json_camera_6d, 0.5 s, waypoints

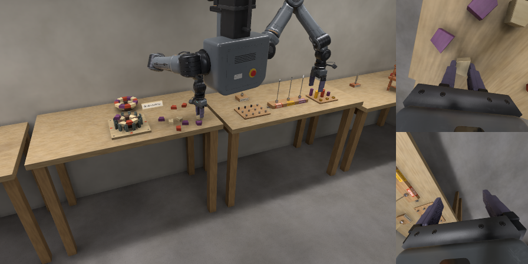R 744 -285 1760, 2 86 52, 20 50 -84, 94. L 14 -117 1916, 2 86 52, -63 -39 67, 29. Base. Camera 1782, -2 -86 -51
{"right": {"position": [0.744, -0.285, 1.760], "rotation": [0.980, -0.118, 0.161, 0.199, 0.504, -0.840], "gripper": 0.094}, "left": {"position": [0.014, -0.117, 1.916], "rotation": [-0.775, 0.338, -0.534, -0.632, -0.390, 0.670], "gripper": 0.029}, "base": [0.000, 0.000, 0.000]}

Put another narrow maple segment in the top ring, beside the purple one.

{"right": {"position": [0.744, -0.285, 1.760], "rotation": [0.980, -0.118, 0.161, 0.199, 0.504, -0.840], "gripper": 0.094}, "left": {"position": [-0.033, -0.178, 1.874], "rotation": [-0.754, 0.350, -0.556, -0.657, -0.379, 0.652], "gripper": 0.019}, "base": [0.000, 0.000, 0.000]}
